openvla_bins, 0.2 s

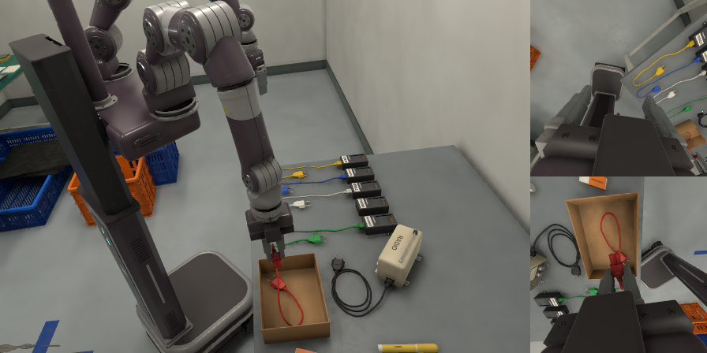R 22 174 875, 13 80 58, -98 20 -5, 19. L -42 -304 1285, 11 79 61, 66 40 -63, 94. Camera 1605, -11 -79 -61

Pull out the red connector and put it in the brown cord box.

132 151 133 133 132 133 1 128 128 128 128 128 128 255
